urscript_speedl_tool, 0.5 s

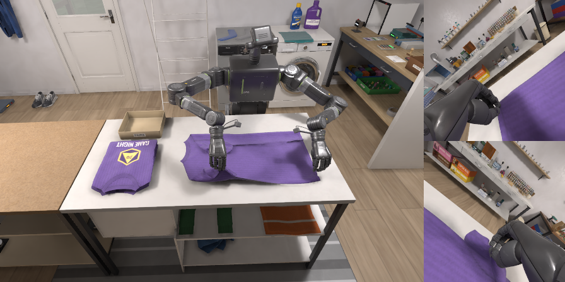R 22 821 772, 1 99 -12, 7 -12 -99, 0, tips 16 44 121, 20 59 125, 4 56 124, -12 54 121, -27 56 109. L 477 881 800, 0 97 -24, -1 24 97, 0, tips 14 -43 123, 21 -53 125, 4 -51 125, -13 -51 122, -28 -53 109. Base. Camera 925, -2 65 76, 100 3 0

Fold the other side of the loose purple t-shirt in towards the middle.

speedl(in_tool([0.000, 0.000, 0.000, 0.00, 0.00, 0.00]), a=5) # right
rq_move(255) # right
set_thumb([0.000, 0.000, 0.000]) # right
set_index([0.000, 0.000, 0.000]) # right
set_middle([0.000, 0.000, 0.000]) # right
set_ring([0.000, 0.000, 0.000]) # right
set_little([0.000, 0.000, 0.000]) # right
speedl(in_tool([0.004, -0.013, 0.008, -0.17, 0.00, 0.00]), a=5) # left
rq_move(226) # left
set_thumb([-0.001, 0.022, 0.004]) # left
set_index([0.000, -0.017, 0.002]) # left
set_middle([0.000, -0.015, 0.000]) # left
set_ring([0.000, -0.015, 0.000]) # left
set_little([0.000, -0.016, 0.000]) # left
set_base([0.000, 0.000, 0.000])
